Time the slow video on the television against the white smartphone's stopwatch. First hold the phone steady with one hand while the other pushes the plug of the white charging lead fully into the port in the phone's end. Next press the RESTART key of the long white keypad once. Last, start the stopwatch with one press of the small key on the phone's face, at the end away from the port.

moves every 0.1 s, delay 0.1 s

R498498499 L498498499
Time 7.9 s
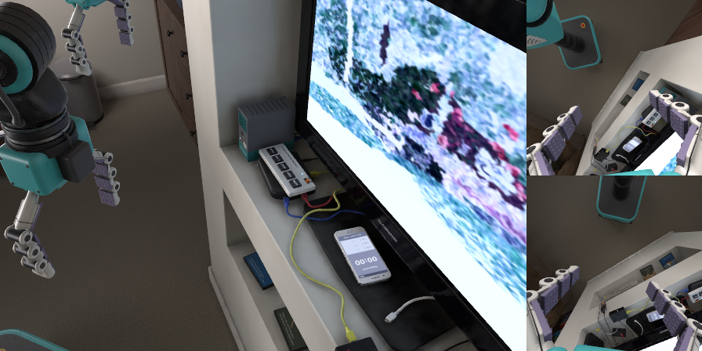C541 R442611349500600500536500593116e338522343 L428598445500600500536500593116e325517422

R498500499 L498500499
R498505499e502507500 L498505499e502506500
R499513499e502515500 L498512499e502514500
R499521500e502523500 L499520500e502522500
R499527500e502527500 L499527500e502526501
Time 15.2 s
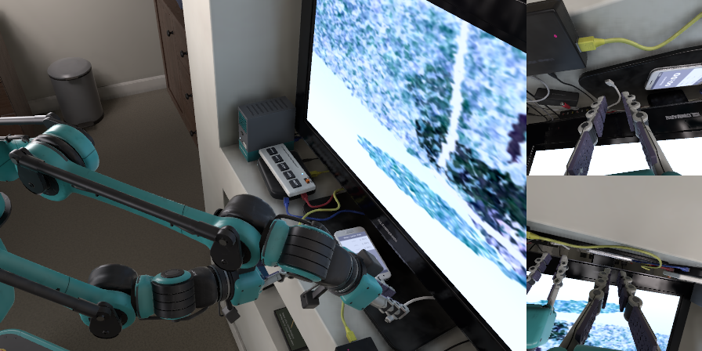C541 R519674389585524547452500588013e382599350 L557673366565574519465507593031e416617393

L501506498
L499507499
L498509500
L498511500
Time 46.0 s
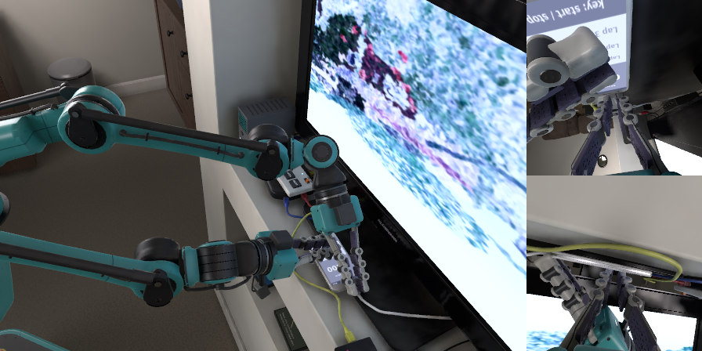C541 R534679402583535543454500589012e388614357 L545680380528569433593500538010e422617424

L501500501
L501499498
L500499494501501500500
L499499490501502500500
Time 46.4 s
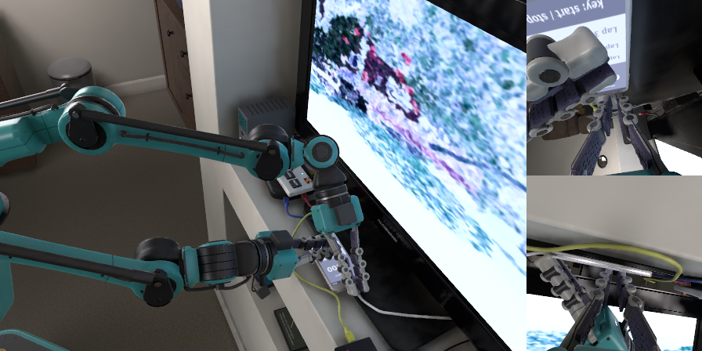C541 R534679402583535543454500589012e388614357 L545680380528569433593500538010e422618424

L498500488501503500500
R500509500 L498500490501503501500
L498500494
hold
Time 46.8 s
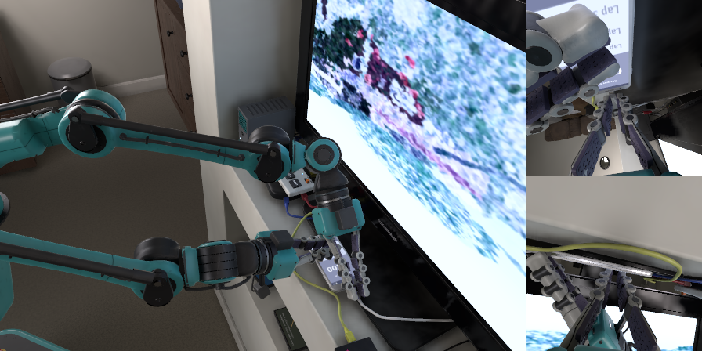C541 R534679402583535543454500589012e388614357 L545679377526570434593499536010e423619423

L499499499500501500500
L500499499
hold
hold
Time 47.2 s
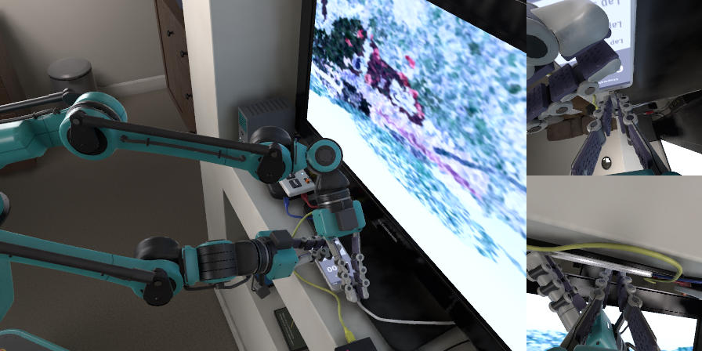C541 R534679402583535543454500589012e388614357 L544679376525570433594500534010e423620422

hold
R500509499
hold
hold
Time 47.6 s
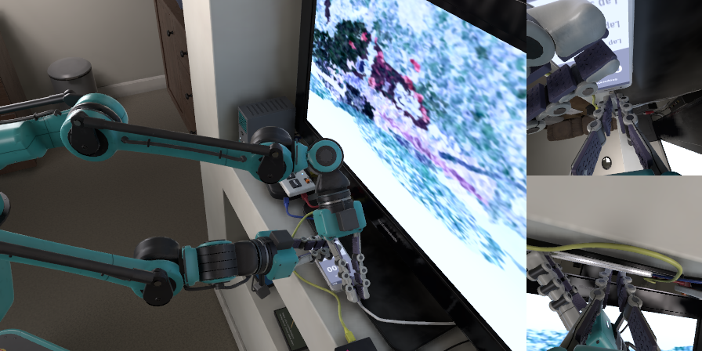C541 R534679402583535543454500589012e387614357 L544680376525570433594500534010e423621422

hold
L500500500
hold
hold
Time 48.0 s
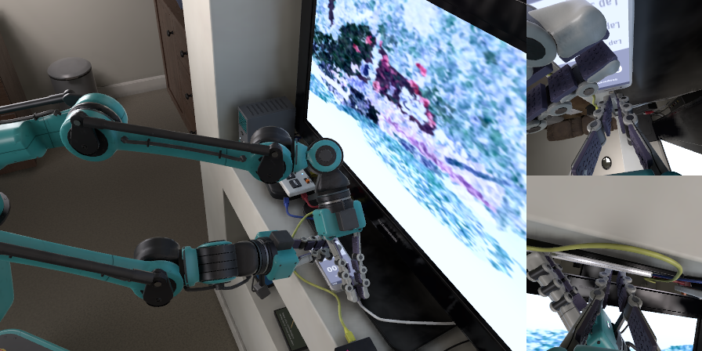C541 R534679402583535543454500589012e388614357 L544680377525570433594500534010e423621422

R500509500
hold
hold
hold
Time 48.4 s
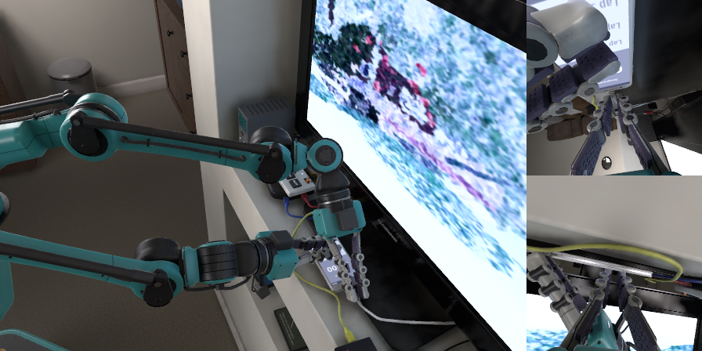C541 R534679402583534543454500589012e388614357 L544680377525570433594500534010e423620422

L499500500
L498500501
R500510500 L498500503
R500511500 L498499504
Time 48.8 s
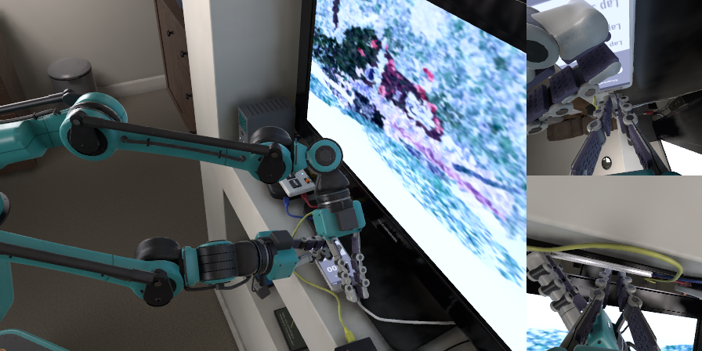C541 R534679402583535543454500589012e388614357 L544680377525570433594500534010e423620422

R500512500 L498499505
R500513500 L498500504
R500513499 L498500505
R501513498 L499501505
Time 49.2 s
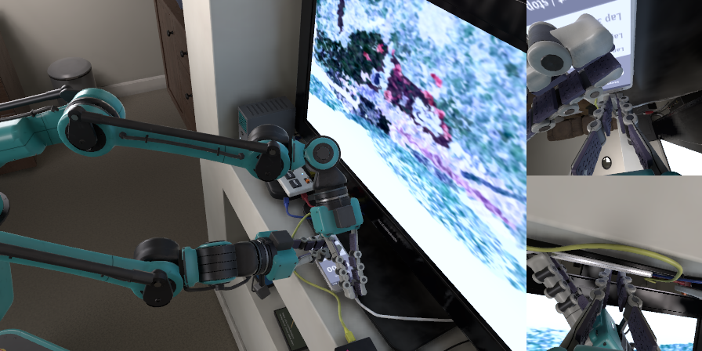C541 R534679402584534543454500589012e388615357 L543679378525570433594500535010e422618423

L498500505
R501513497 L498500507
L498500509
R502513496 L497500510
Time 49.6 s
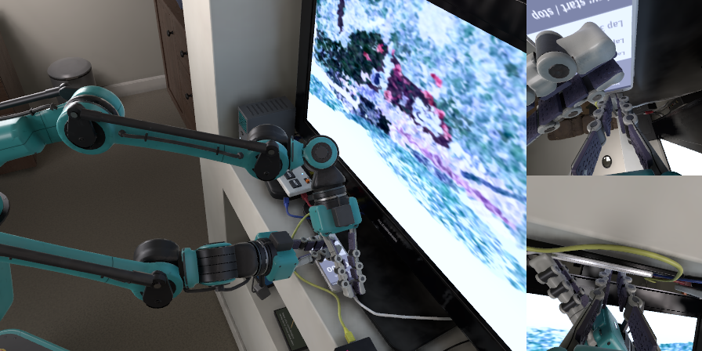C541 R534679401584533543454500589013e388615357 L543680379525570433594499534010e422617424

hold
hold
hold
hold
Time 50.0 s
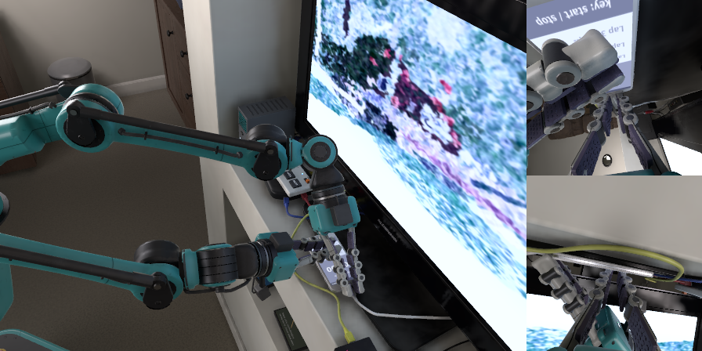C541 R534679401584533544454499589013e388615357 L543680380525569432594499534011e422616424

hold
L499500508
R501513498
hold
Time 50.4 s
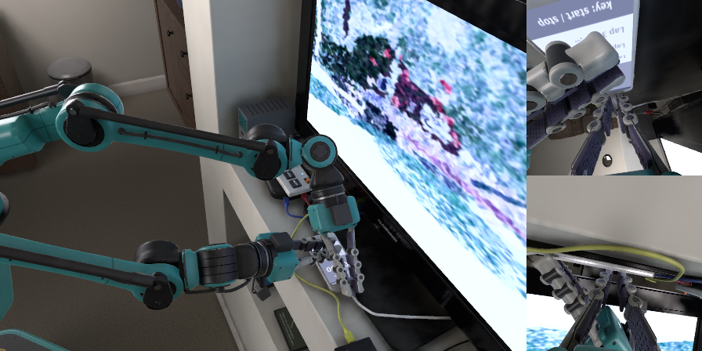C541 R534679401584533544454499589013e388615357 L542680380525569432594499534010e422616424

hold
hold
hold
hold
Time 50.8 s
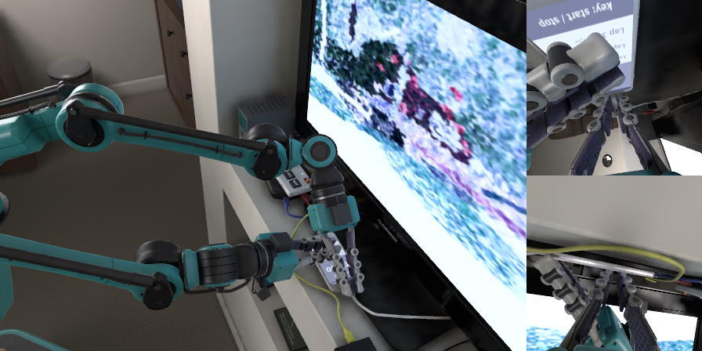C541 R534679401584533544454499589013e388615357 L542680380525569432594499534010e422616424

R501512499 L500500505501500501500
R500510499 L500500503500500500500
R500508499 L501500500
R499506499 L501500498500500500514
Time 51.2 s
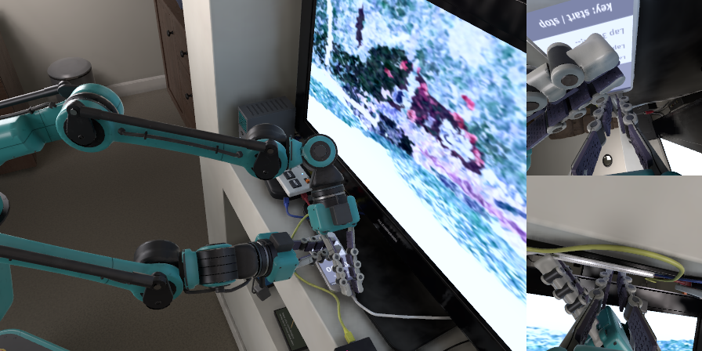C541 R534679401584534544454500589013e388615357 L542680380525569432594500534010e422617424

R499505500
R499504500
R499503500
L499497499
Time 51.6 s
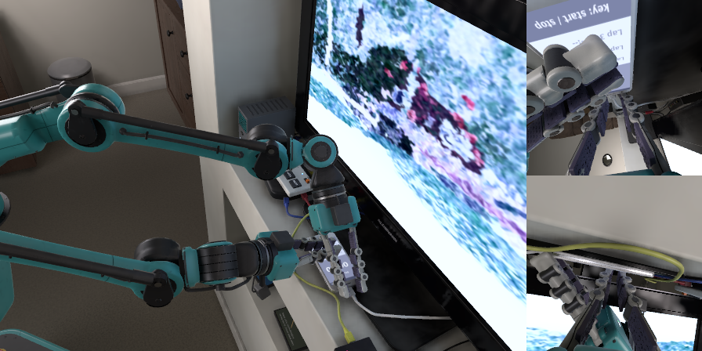C541 R534679401583535543454500589012e387614357 L543680380525569432594500534025e422617424

L501485500500497500500
R499503499 L504472502500494499500
L507459509500488498500
L508453517500483497497
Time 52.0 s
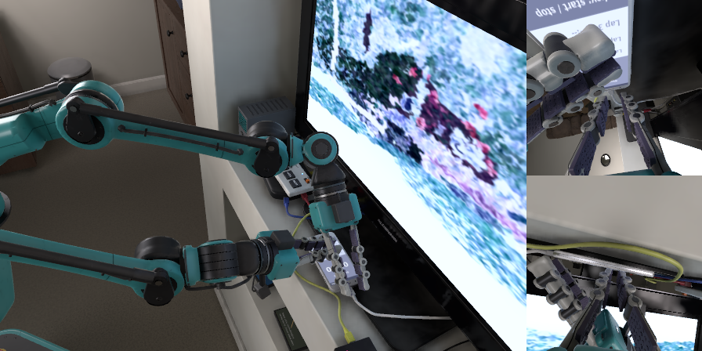C541 R534679401583536543454500589012e387613357 L543677380526569433593500536024e421614424

R502503500499501502500 L501460528500478497500
R505503501499502502500 L492471536500476496495
R509503503499503503500 L483480541500475496500
R512503505499504503500 L479484543499475496500
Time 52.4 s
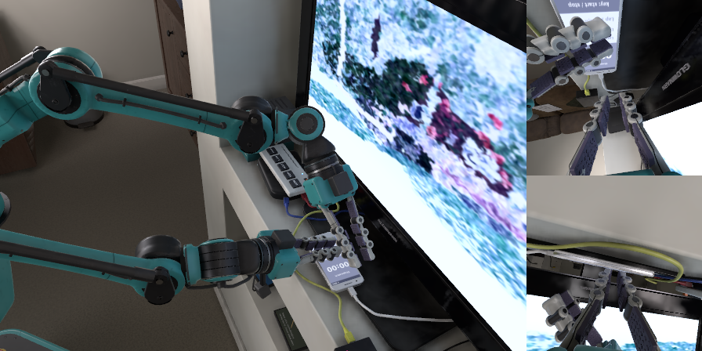C541 R535679401583537542455500589012e387614357 L544664387542568440583497556019e413597425

R513503506498505503500 L478486543499476497500
R514503506498505503500 L478486543500476497496
R514503506499506503500 L479487543500476497500
R514503505499506503500 L479486543500475497500
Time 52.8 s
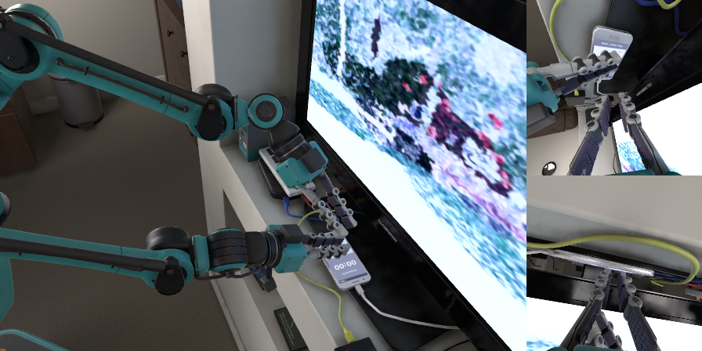C541 R539679403584539538459500591012e388618359 L537659402560565454564495577015e400580427

R512503504499505502500 L478486543500475497500
R509503504 L478486543500475497497
R505503502499502501500 L479488543500475497500
L480491543500475497500
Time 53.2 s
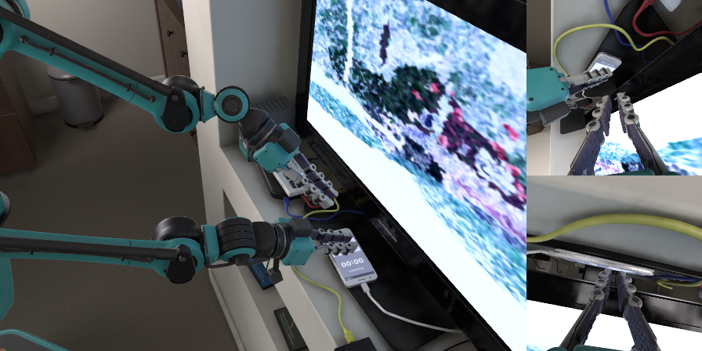C541 R543679404585541533464500593012e389623361 L530655416573563473540493591012e389570428

L481496541500475497500
L483501539500475496497
L485505537500475496500
L486507536500475497500
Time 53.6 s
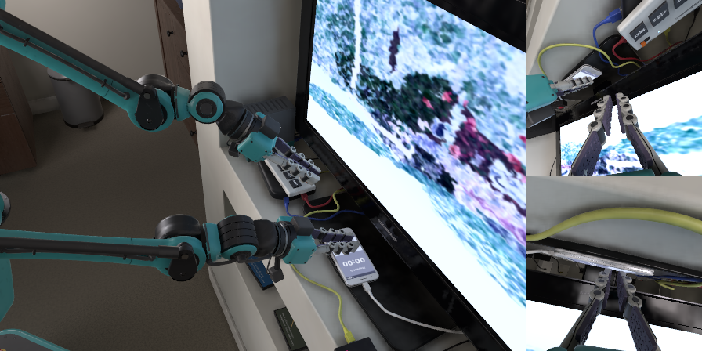C541 R544679405585541532465500594012e389625361 L524653430580560494513493599009e382566428

L486507537500475497500
L486507537500475497500
L485507537500475497500
L485507537500474497503
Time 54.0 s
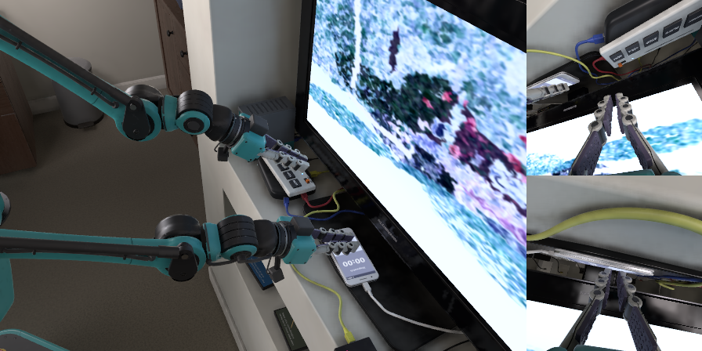C541 R544679405585541532465500594012e389624361 L519656442581556516485494599009e381565427

L485507537500474497503
L485507537500474497503
L485507538500474497503
L484507538500474497489
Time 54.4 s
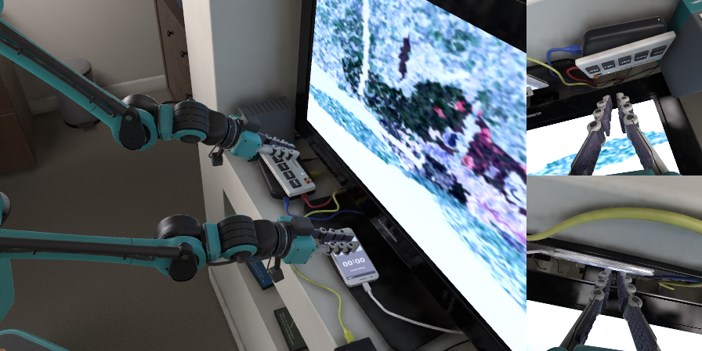C541 R544679405585541532465500594012e389624361 L514658454575554538458496591012e382566427

L484507537501474497500
L484507536501475497500
L485509534500476497500
L486513532500477497500
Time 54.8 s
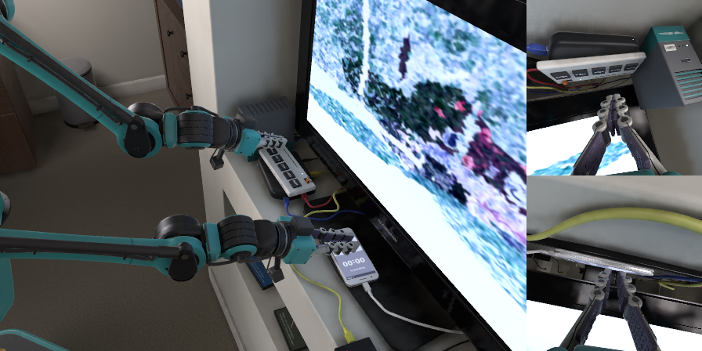C541 R544679405585541532465500594012e389624361 L508661467564551557434498575000e386568427

L490519523500483498500
L494522513
L497517505500495500500
L498509502
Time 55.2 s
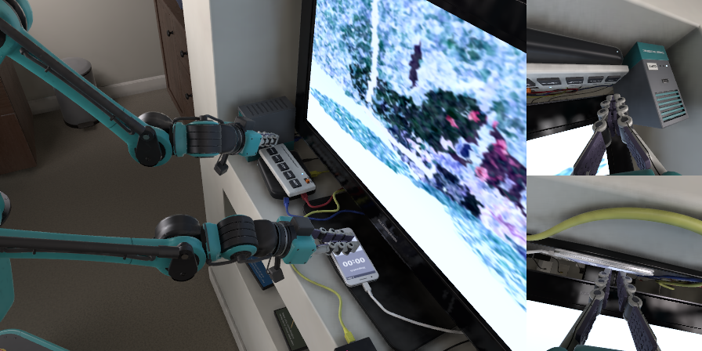C541 R544679405585541532465500594012e389624361 L505667475553550569421500561000e392573428

hold
hold
hold
hold
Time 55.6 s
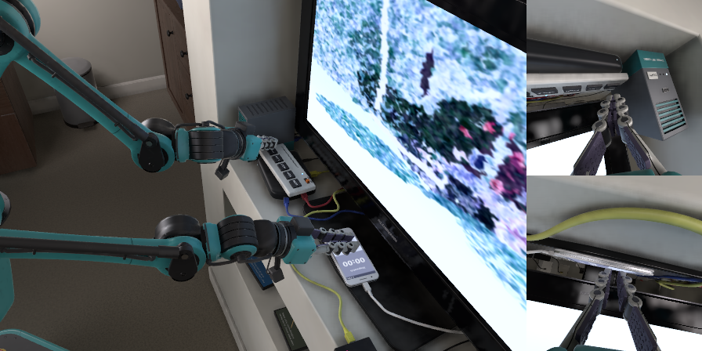C541 R544679405585541532465500594012e389624361 L504669476551550570419500559000e394574428

hold
hold
L499498499
hold
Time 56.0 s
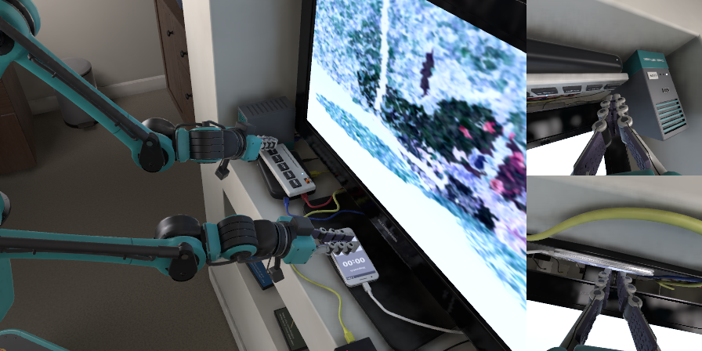C541 R544679405585541532465500594012e389624361 L504669476551550570419500559000e394574428

hold
R501500500500500501509 L500503499
R501497500 L500508498
R500493500 L499510498
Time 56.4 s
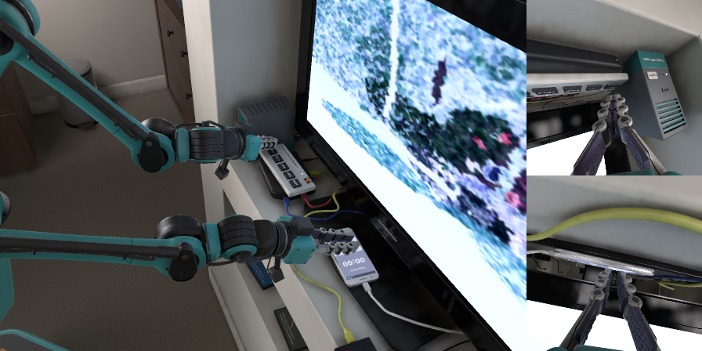C541 R544679405585541532465500594012e389624361 L504670476551550570419500559000e394574428

R497490500499500501497 L499509499
R494487501498500501500 L498507499
R491487504497499501489 L498506499
R489491508495499501500
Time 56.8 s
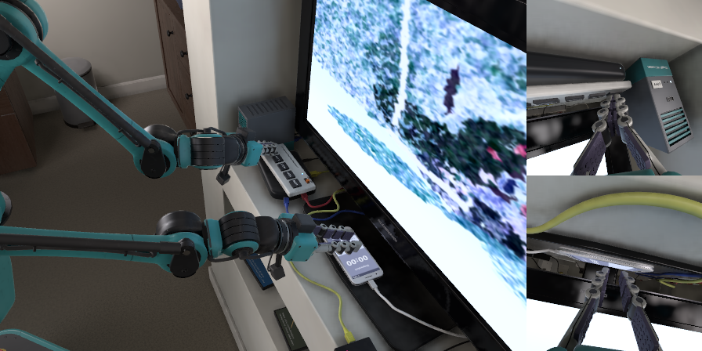C541 R544677405585543532465500594018e389622361 L505673476551550570419500559000e396576428

R488495511494498502496 L498502499500500500500
R487497514493498502500 L498498499
R487498514493497502495 L498492500
R488498512494497502500 L498487500
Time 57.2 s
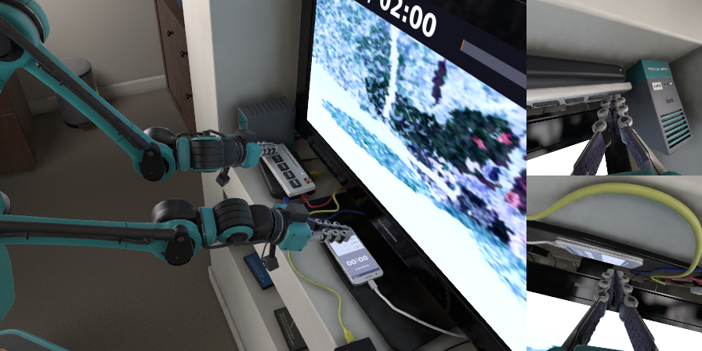C541 R540675408583546531463506593003e387618363 L505674475552549570419500559000e397576427

R490498508495498502500 L498484500
R493498505 L499487499
hold
R498498501
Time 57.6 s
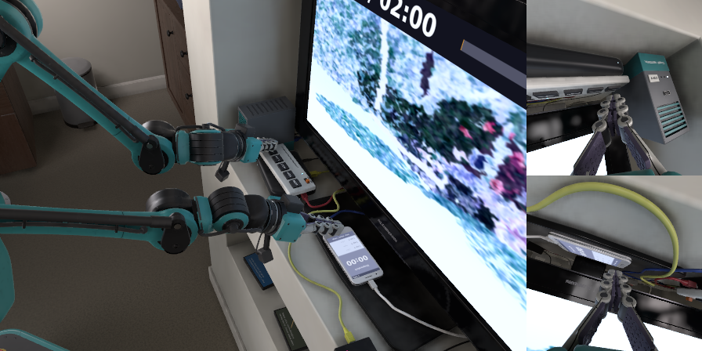C541 R537675412581550530460510591000e386615365 L504670476551550570419500559000e394574427

hold
hold
hold
hold
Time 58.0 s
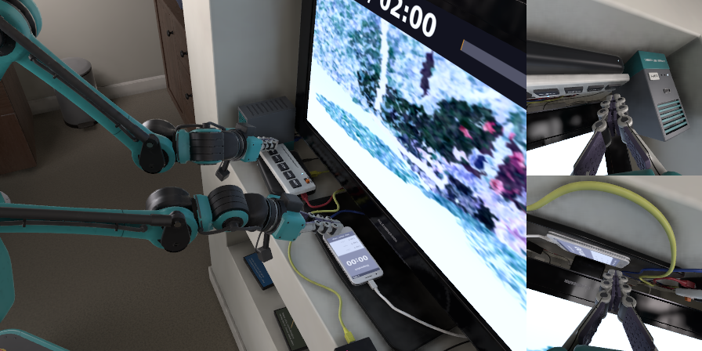C541 R537675412581550530460511591000e386615365 L505670475551550570419500559000e394574427

R499498499 L498498500
L497497500
hold
L498497499
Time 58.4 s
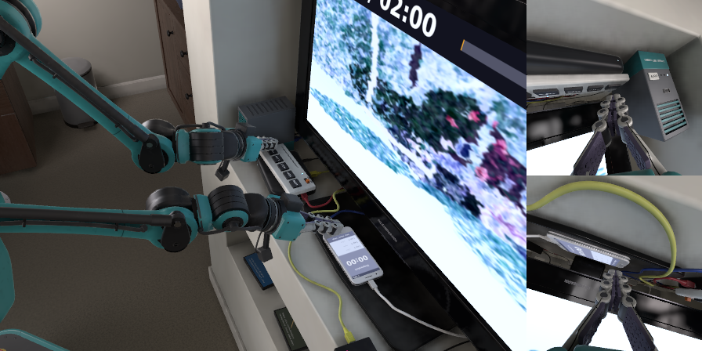C541 R537675412581550530460511591000e386615365 L505670476551550570419500559000e394574427

hold
L499498499
hold
R499498500 L497497499
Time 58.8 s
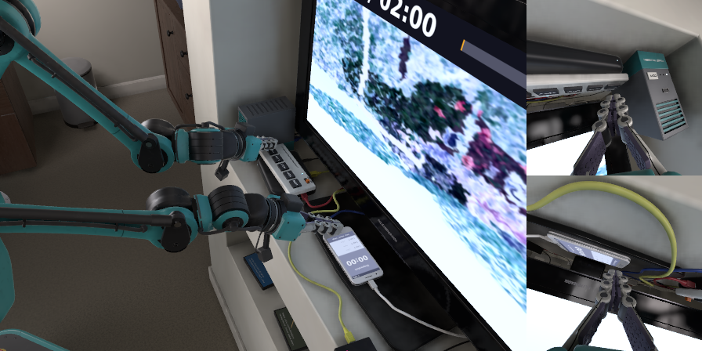C541 R537675412581550530460511591000e386615365 L504669475551550570419500559000e394574427

R502499502 L491489494
R505500503501500499500 L482479488
R505502503 L469470478
R502504501 L458465471500500500538
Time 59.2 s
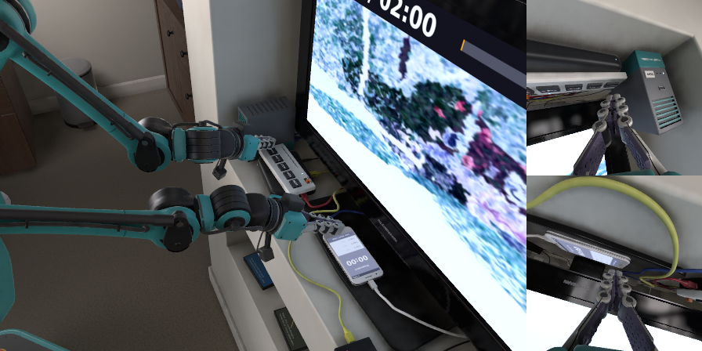C541 R538675413581550530460511591000e387617365 L502667474551550570419500559000e391572427

R500506500 L450464469
R498507499 L447465471500500500540
R498506499 L453470477501500500540
R499504500 L462477484501500500540
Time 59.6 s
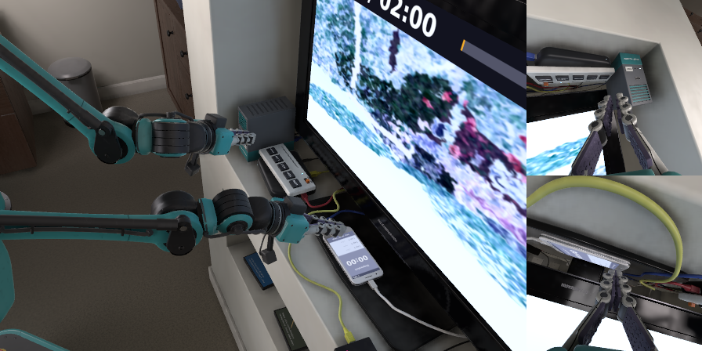C541 R539678413582549530460510591000e387620366 L488656464551550570420500560019e375562423

R499502500 L477485490500500500520
R499501500
R499497500
R499492499
